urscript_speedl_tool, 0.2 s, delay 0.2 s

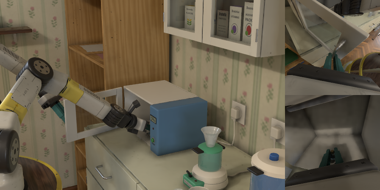R 34 681 1658, 61 48 63, 72 0 -69, 17. L -339 629 1644, 62 75 -23, -35 0 -94, 10. Camera 717, 0 30 95, 100 1 0

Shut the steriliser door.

speedl(in_tool([0.000, -0.001, 0.000, 0.00, 0.00, 0.00]), a=5) # right
rq_move(158) # right
speedl(in_tool([0.000, 0.000, 0.000, 0.00, 0.00, 0.00]), a=5) # left
rq_move(255) # left
